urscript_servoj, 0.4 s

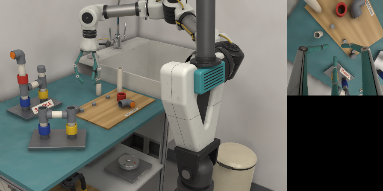R joints 116 30 -115 69 -69 81 99, 673 -144 107, -1 2 -100, -41 91 2, 49, tips 0 -31 199, 27 15 199, -27 16 199. Torso joints 245. Base. Camera -472 880 759, 57 -70 -43, -76 -65 5
servoj([2.0165, 0.5282, -2.0150, 1.2008, -1.2047, 1.4067, 1.7268])
rq_move(183)
set_thumb([0.000, -0.031, 0.199])
set_index([0.027, 0.015, 0.199])
set_middle([-0.027, 0.016, 0.199])
set_torso([0.245])
set_base([0.000, 0.000, 0.0000])

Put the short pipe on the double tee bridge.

servoj([1.9753, 0.5893, -2.0375, 1.0804, -1.2260, 1.4015, 1.5551])
set_index([0.027, 0.016, 0.199])
set_middle([-0.027, 0.015, 0.199])
